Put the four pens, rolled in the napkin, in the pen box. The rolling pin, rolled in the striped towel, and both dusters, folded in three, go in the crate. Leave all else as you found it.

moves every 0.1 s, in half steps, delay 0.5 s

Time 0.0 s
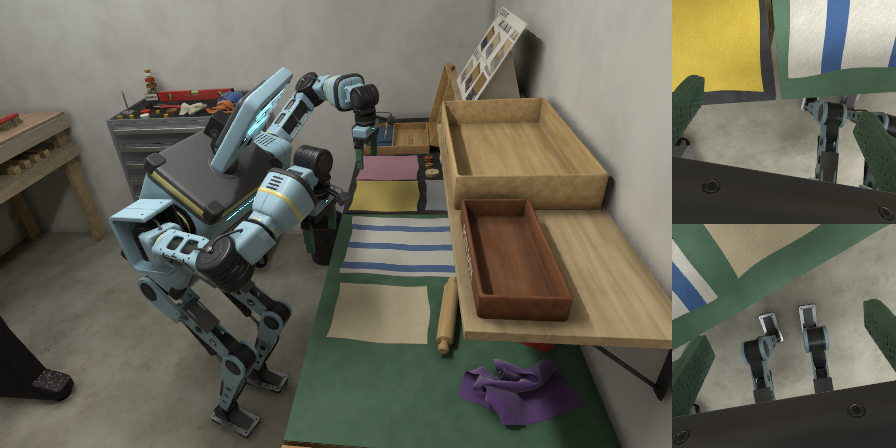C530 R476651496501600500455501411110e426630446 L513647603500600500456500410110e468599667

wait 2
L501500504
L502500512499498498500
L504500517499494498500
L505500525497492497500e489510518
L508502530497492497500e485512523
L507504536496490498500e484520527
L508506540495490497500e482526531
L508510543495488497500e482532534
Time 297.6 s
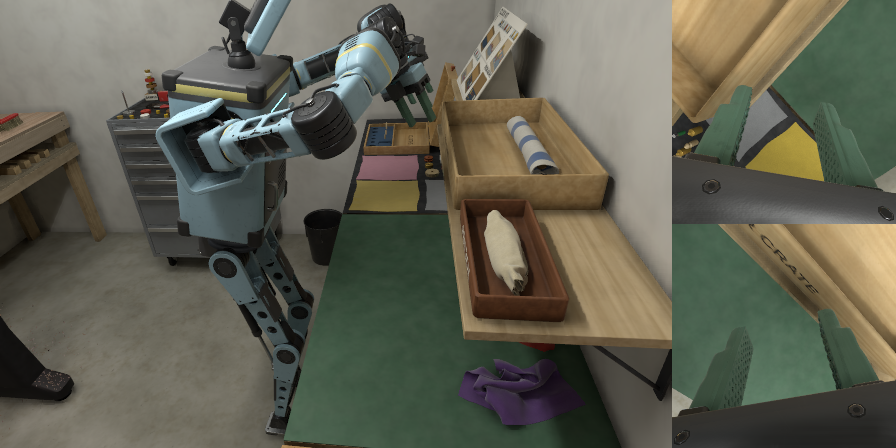C530 R540586514543590495564466431046e485562451 L548586563542590490417535457047e516564639

R464550494520530504496 L470550517482472510500
R471546496520528504500 L475548514485472510500
R478540495517526504500 L479542510485474510497
R482534494517526504500e486516483 L487534509487476509500
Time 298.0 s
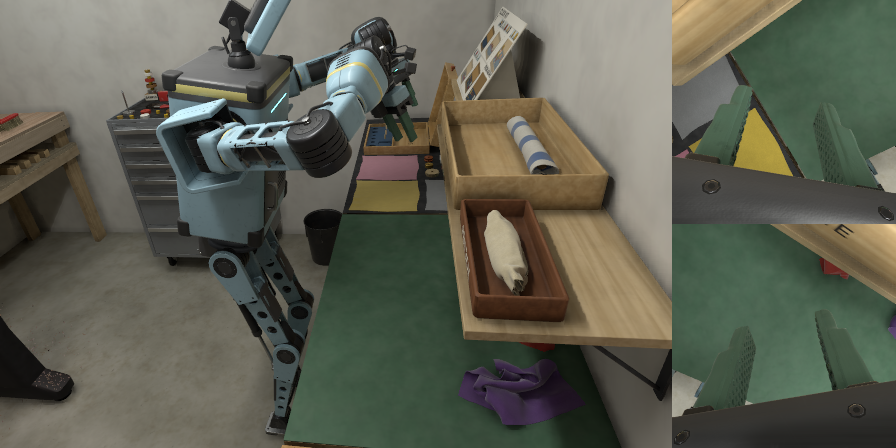C530 R530597513540592500547479414045e482569444 L539597567537592487427521435044e515570646

R486526496514522504500 L491524508488478508500
R493514498508512501500 L495514504491486505500
R500504500503504500500
L500500500
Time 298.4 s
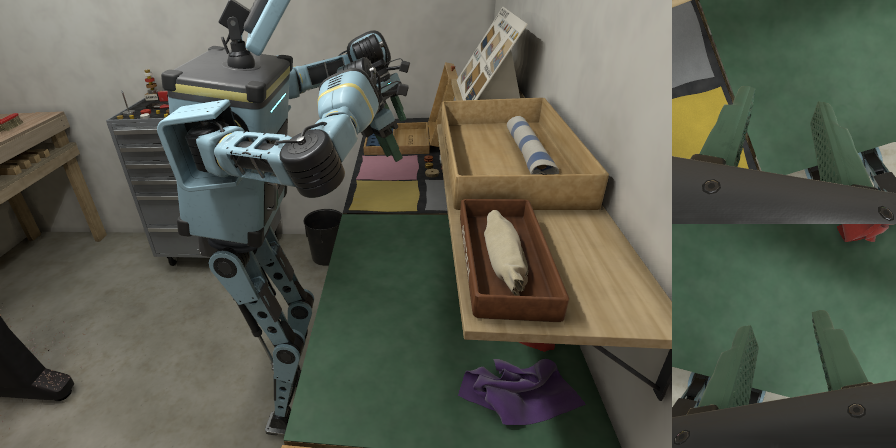C530 R524607512538593504528493404041e479575439 L534607570534593484442507419040e514578652

R500500500
hold
B500497500
B499493500
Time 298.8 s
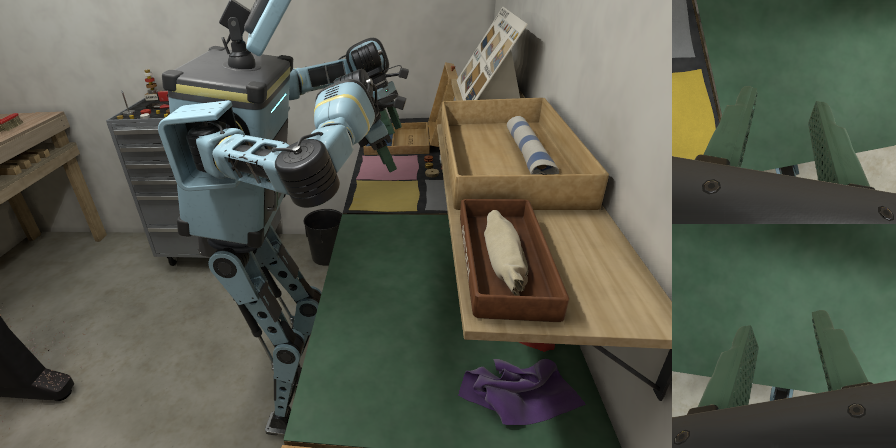C530 R522610512537593507517500402041e477577437 L532610571533593481451500413040e513581654

B499487500
B499482500
B499477501
B499473501
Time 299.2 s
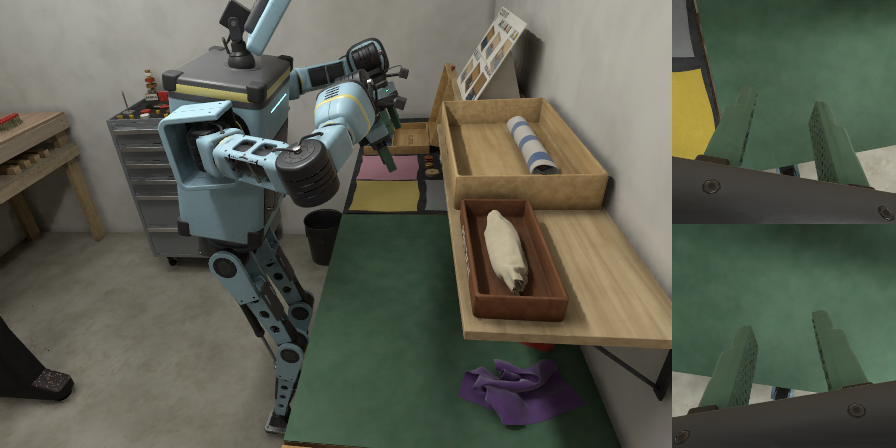C530 R522610512537593507517500402041e477577437 L532610571533593481450500413040e513581654

B498469500
B498467500
B498465501
B498464501
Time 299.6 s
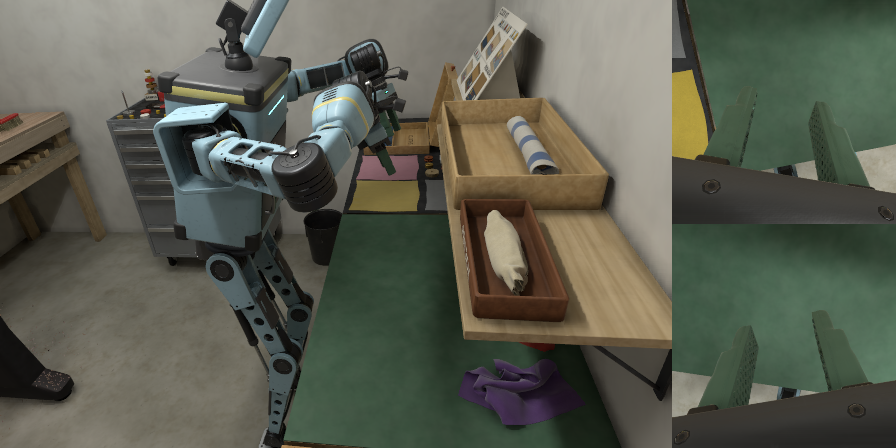C530 R521610505537593507518500402041e475577430 L531610564533593481450500413040e511581647

B498463500
B498463500
B498464501
B498466501
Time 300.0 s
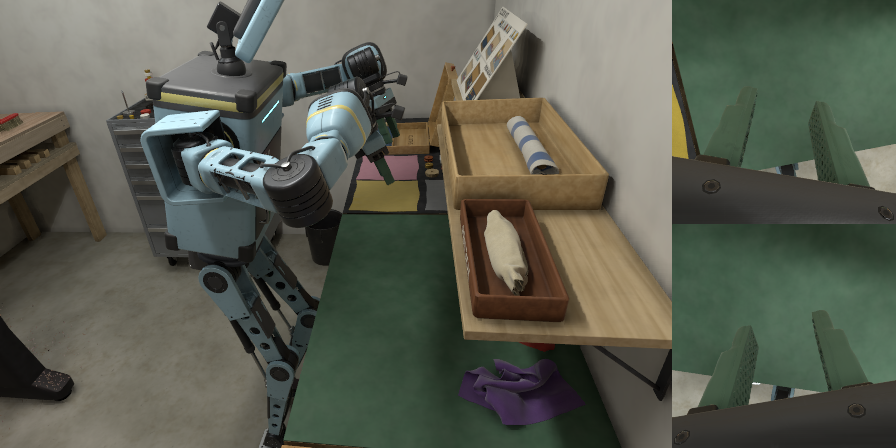C530 R518610491537593507518500402041e473577416 L528610550533593481451500413040e509581633

B498469500
B498472500
B499477500
B499481500
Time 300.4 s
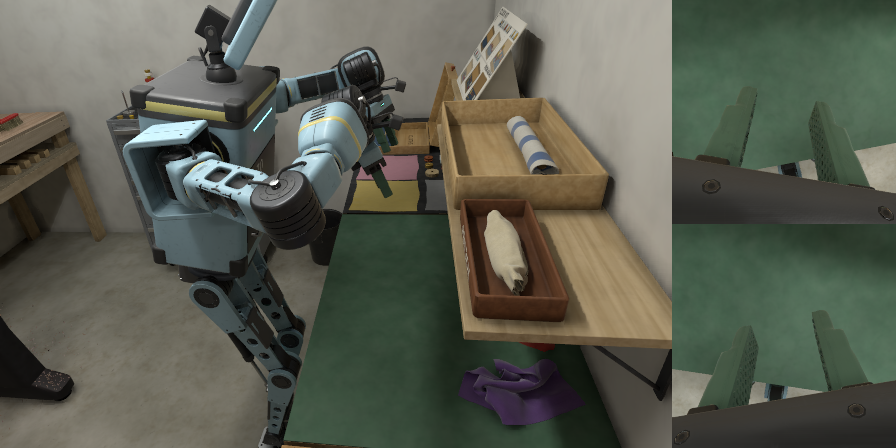C530 R515610475537593507518500402041e470577400 L525610534533593481451500413040e505581618

B499486500
B499491501
hold
hold
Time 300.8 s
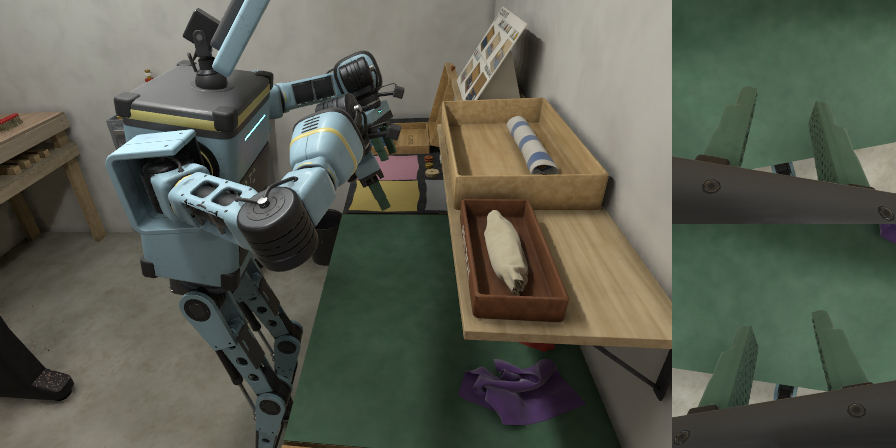C530 R512610463537593507518500402041e468577388 L523610522533593482451500413040e503581606

hold
hold
hold
hold
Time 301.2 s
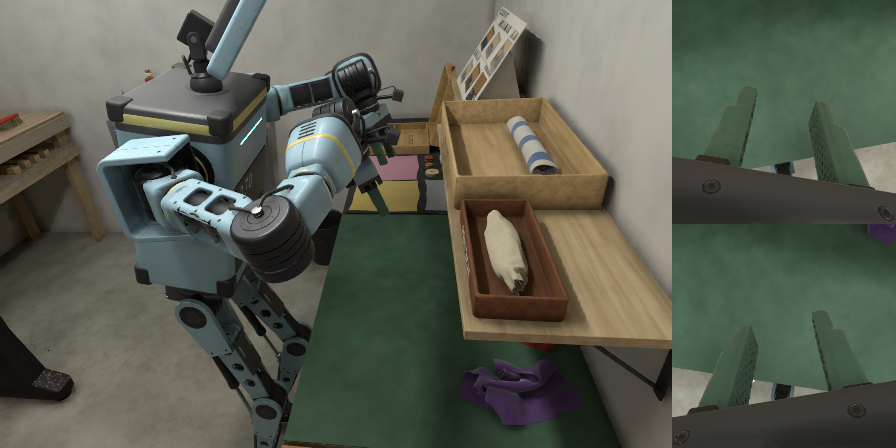C530 R512610459537593507518500402041e467577384 L522610518533593482451500413040e502581602

hold
hold
R500502500 L500502500
R502516499500500503500e511528501 L502516499500500503500e509528495
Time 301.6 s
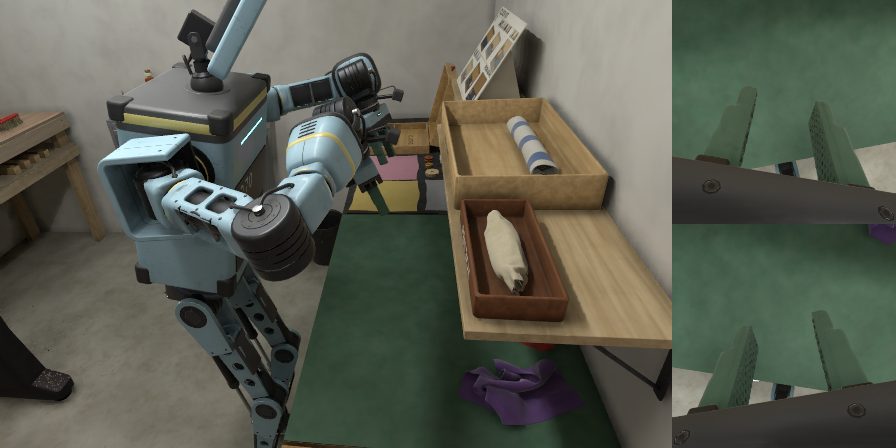C530 R512610460537593507518500402041e467577385 L522610519533593481451500413040e502581602

R503536500e525564502 L502536499e522562489
R503554500501500504500e537592503 L503554500501500504500e532588486
R503554500e537594503 L503554500e532588486
R500552500e532588504 L500552500e528584487
R498544501e529578507 L497544500e524576485
R498534501499500498500e526566506 L498534501e522562486
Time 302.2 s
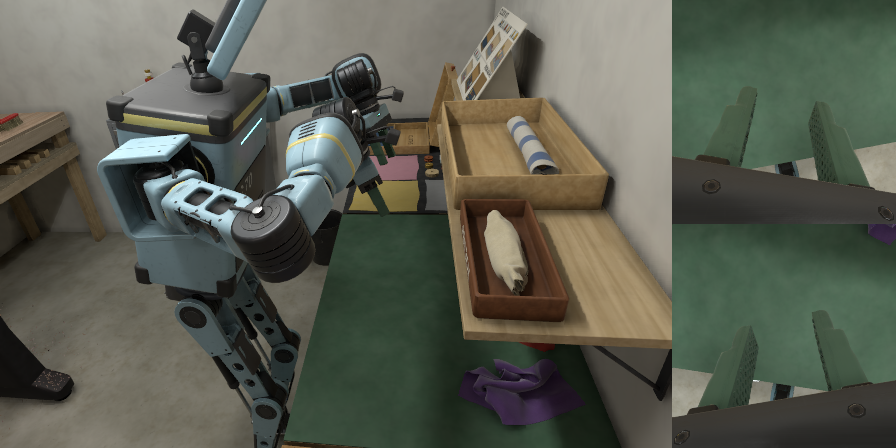C530 R512613459536593507518500402041e469584385 L522612519531593481451499413040e504587601

R498536501499500498500e524562506 L500536500500500497500e520560486
R498536501499500498500e521560506 L500536500e518558487
R500530500e519556507 L500532500e517554486
R499526498500500497500e521554509 L498526501499500498500e515548484
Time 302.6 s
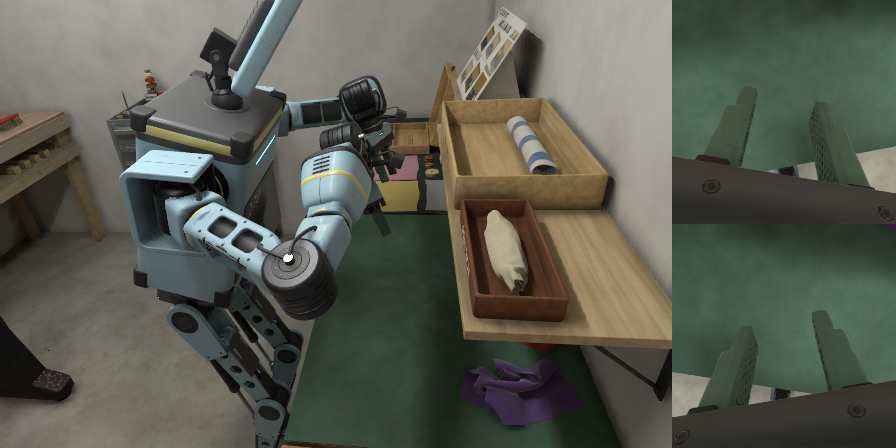C530 R512625459534594507518501402041e476603385 L522625519530594482451499413040e510606598

R499516498e519544510 L499514498500500497500e515540484
R498502501e513522510 L500502500e510518487
L500498500
hold
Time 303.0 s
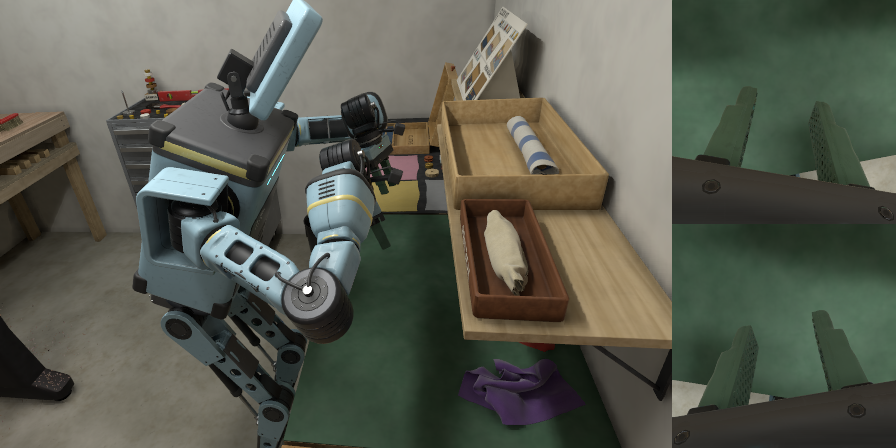C530 R512633460536593507518501402041e481616387 L522633519531593482451499413040e514618596

R500504500500500500500
hold
R502504499 L501510502500504497500
R503510500500496500500e494498492 L505528503502514493500e491500526
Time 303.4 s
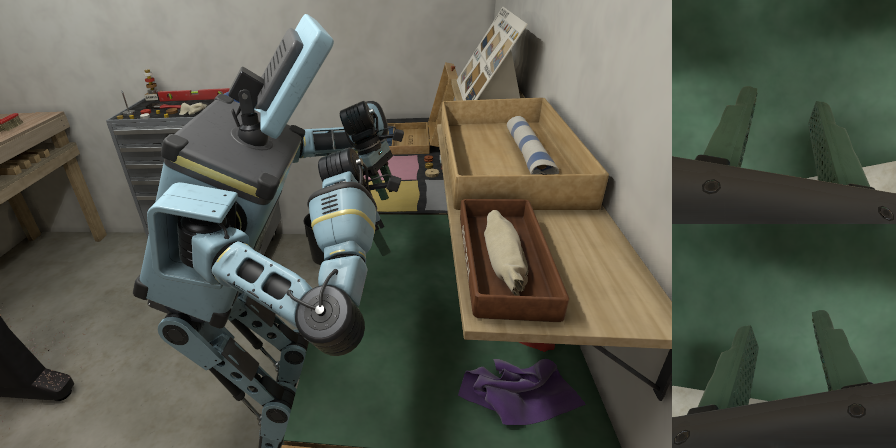C530 R512635460537593507518500402041e484622388 L522635519533593482451500413040e516623593

R504516499498494501497e490494488 L511548504503522492500e484496543
R504518499498492501500e487496485 L520560504505526490500e479496549
R506522498500492500500e486496483 L525568505507528489497e478512545
R506528498500492500500e483494480 L529576504505528488500e477530538
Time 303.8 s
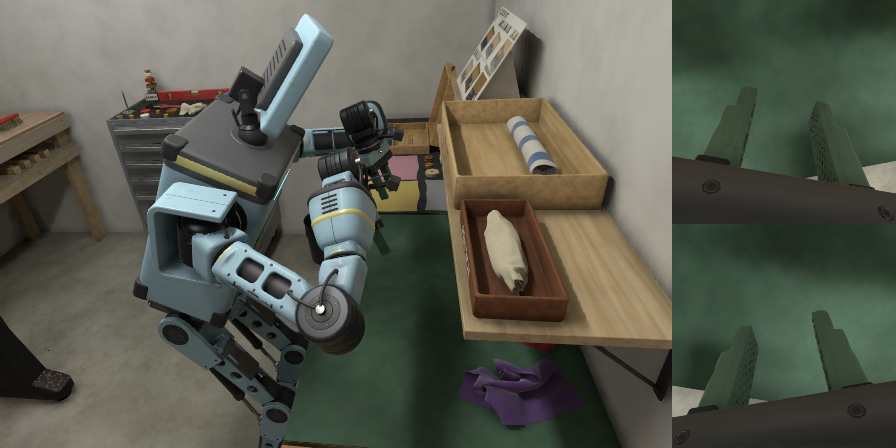C530 R512635460537593507518500402041e483622388 L522635519533593482451500413040e516623594

R507528496501492502500e483494483 L534580500505530488500
R509528498501492502500e486504486 L538578499505530488500
R509532498500490500500 L541578499505530488500
R509534498498490501500 L543574498504530486500
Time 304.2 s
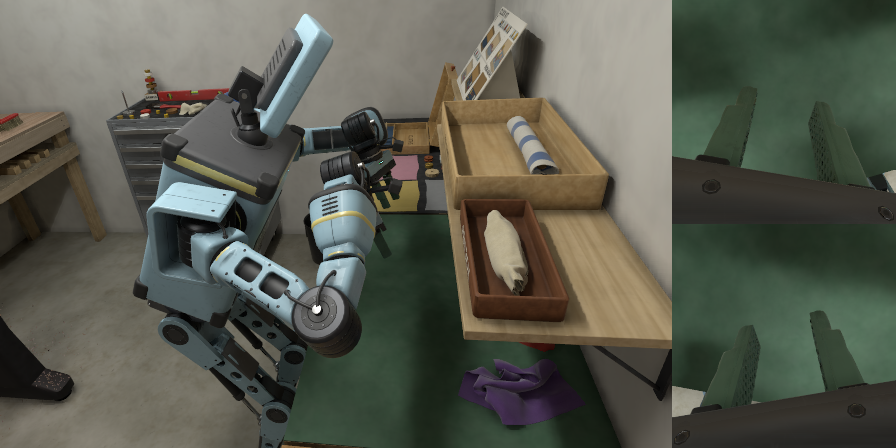C530 R513638459536593508523500403038e481621385 L525645520536591479437507422040e512624603

R509534495498490501500 L546566495505532485500
R509536495500490500500 L546560492507532486500
R509536495500492500500 L549550490507530486500
R510534497500492500500 L554540486510528487497
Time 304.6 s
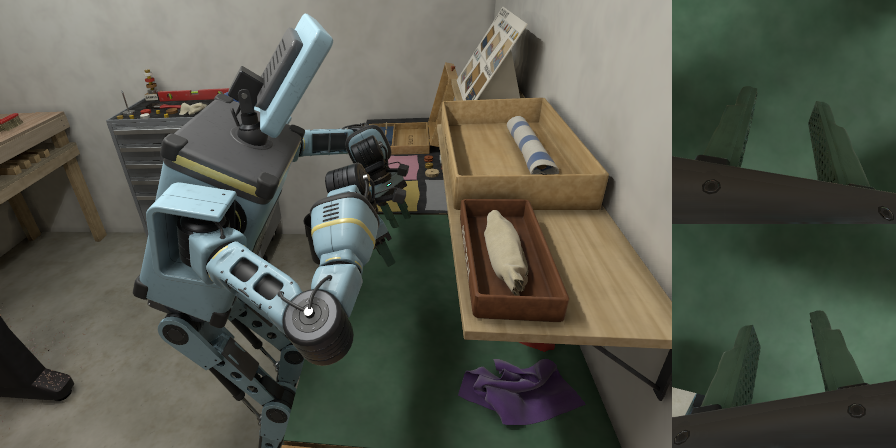C530 R514644459535593511529500404038e478621382 L532662520539589475423516439037e507632609

R509534498501490502497 L561538482512528487497
R509530498501490502500 L569532476514528486500e521496466
R507530496498492501500 L575530470515528484500
R507528496498492501500 L579524467515528484500
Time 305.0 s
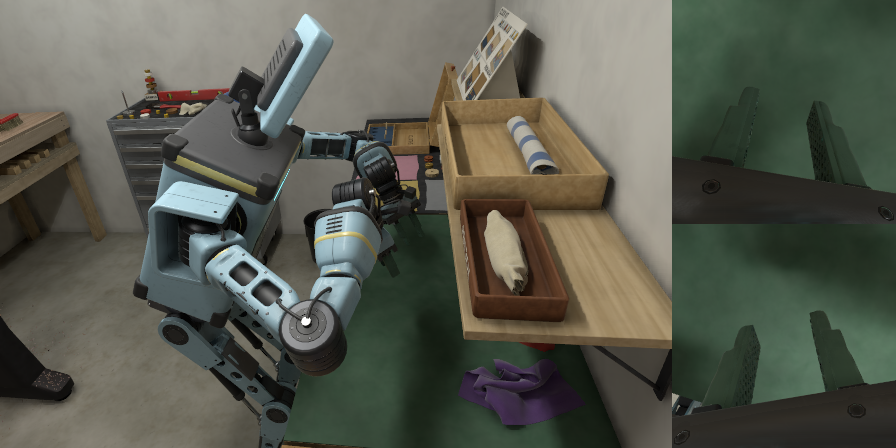C530 R516652458534593513536500407038e475626381 L542676519541586470413527459037e504636610

R506524498500492500500 L578522468515528487500
R504522499500492500500 L575516468514526488500
R504518499500492500500 L570512464509520489500
R504514499500494500500 L567506464506514492500
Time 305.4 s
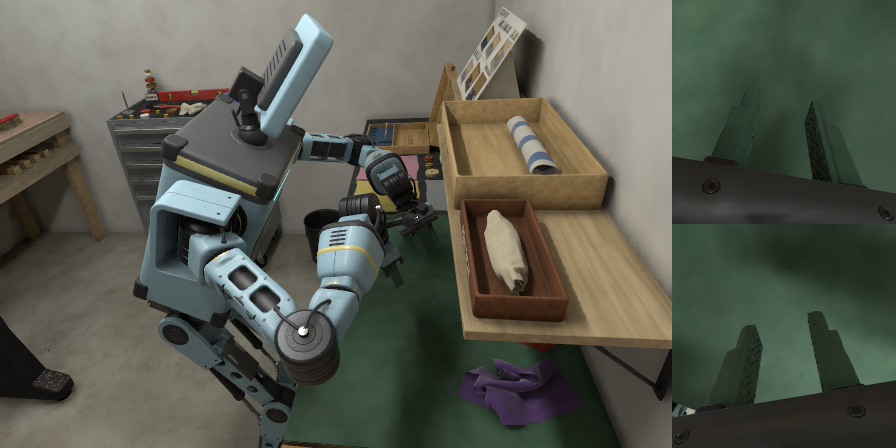C530 R518659457532594515542500409035e473629380 L556684515543585469410539481034e508636603

R503510497500496500500 L564504464506508495500
R502504499 L561502461506506495500e517488433
L554502462505506496500e512488434
L545498470503504495500
